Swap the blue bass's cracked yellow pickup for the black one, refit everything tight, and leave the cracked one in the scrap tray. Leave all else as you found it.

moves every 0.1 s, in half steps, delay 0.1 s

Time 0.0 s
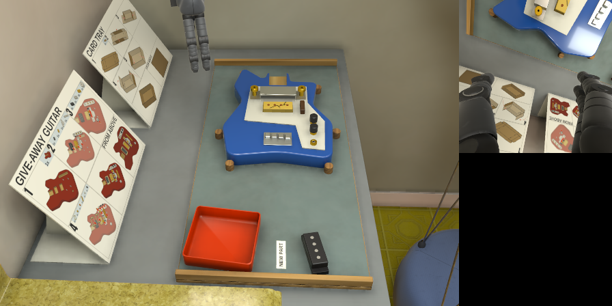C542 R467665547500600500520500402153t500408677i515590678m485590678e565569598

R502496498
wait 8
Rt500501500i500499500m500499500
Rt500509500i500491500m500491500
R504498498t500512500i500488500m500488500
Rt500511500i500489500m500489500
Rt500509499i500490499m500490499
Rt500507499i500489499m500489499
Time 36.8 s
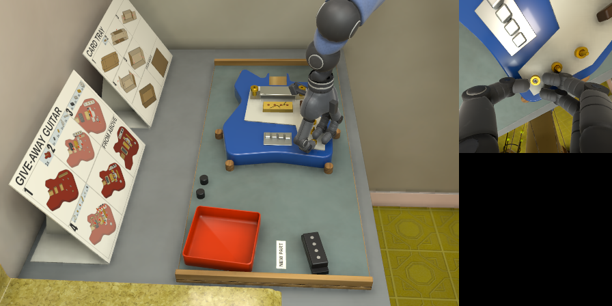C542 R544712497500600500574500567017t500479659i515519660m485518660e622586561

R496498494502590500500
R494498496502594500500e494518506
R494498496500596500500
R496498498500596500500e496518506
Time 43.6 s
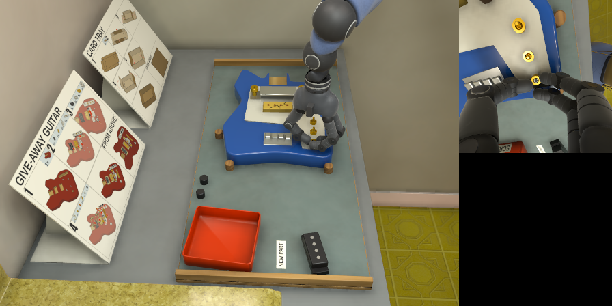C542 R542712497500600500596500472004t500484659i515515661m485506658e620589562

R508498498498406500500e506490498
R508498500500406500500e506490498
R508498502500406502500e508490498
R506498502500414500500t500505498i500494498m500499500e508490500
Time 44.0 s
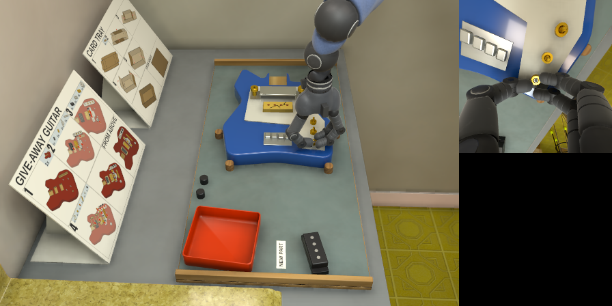C542 R543712497500600500591500542004t500484659i515515661m485506658e622586561

R506498502500438500500t500501500i500499500m500499500
R504498500500468500500t500499500i500501500m500501500
R502498500500500500500t500498500i500503500m500503500
R500500498500528500500t500496499i500505500m500505500
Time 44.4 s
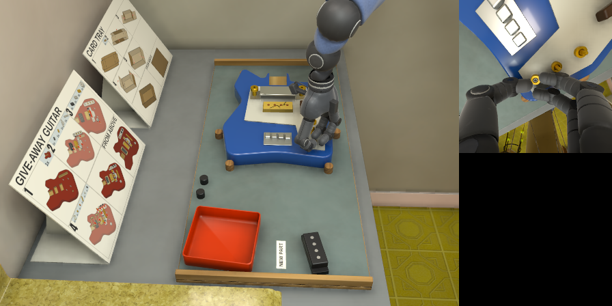C542 R544711497500600500570500571006t500482660i515515661m485507658e622585560

R496498496500562500500t500495500i500506500m500508501e496516506
R494498494502586500500t500496499i500503499m500510501
R496498494502596500500t500499500i500501499m500508502e494518506
R496498496502596500500i500499499
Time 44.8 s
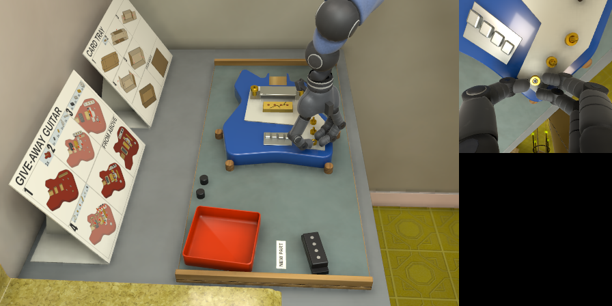C542 R543712497500600500598500522018t500478659i515520661m485516659e621588561

R494496498500596500500t500501500m500503501e498516506
R494498498500594500500
R496496498502594500500
R496498500502596500500e496518506
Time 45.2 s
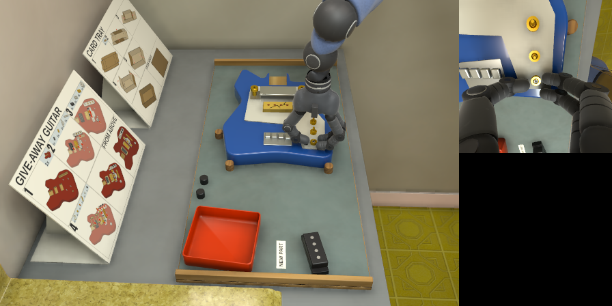C542 R541712497500600500588500452018t500479659i515519660m485519660e620591563

R496498500500596500500
R498496502500596500500e500516506
R498498502502586498500t500505500i500495500m500495500
R498498500500556500500
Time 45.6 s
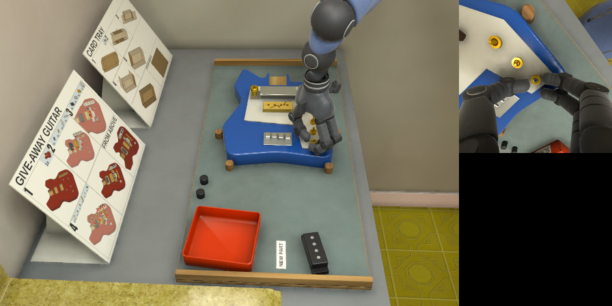C542 R541712498500600500543500410018t500479659i515519660m485519660e620594564

R500498498500528500500t500505500i500495500m500495500
R502496500500510500500t500504500i500495500m500495500
Rt500499500i500500499m500495500
Ri500500499m500495500
